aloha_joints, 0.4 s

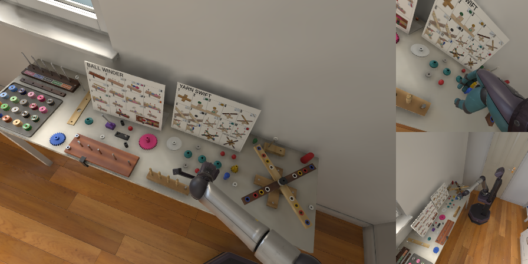R joints -49 30 13 80 -47 61 85, 439 433 164, -1 -1 -100, 100 -9 -1, 23, tips 15 28 125, 24 66 125, 6 66 125, -10 41 66, -21 39 60. Torso joints 516. Base. Camera 120 439 1058, 50 9 -86, 33 -94 10
[-0.857, 0.531, 0.234, 1.403, -0.813, 1.072, 1.482, 0.24, 0.015, 0.028, 0.125, 0.024, 0.066, 0.125, 0.006, 0.066, 0.125, -0.010, 0.041, 0.066, -0.021, 0.039, 0.060, 0.516, 0.000, 0.000, 0.000]

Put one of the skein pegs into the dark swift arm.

[-0.940, 0.656, 0.314, 1.236, -0.857, 1.028, 1.327, 0.25, 0.015, 0.027, 0.125, 0.024, 0.067, 0.125, 0.006, 0.066, 0.125, -0.010, 0.041, 0.066, -0.021, 0.039, 0.060, 0.515, 0.000, 0.000, 0.000]
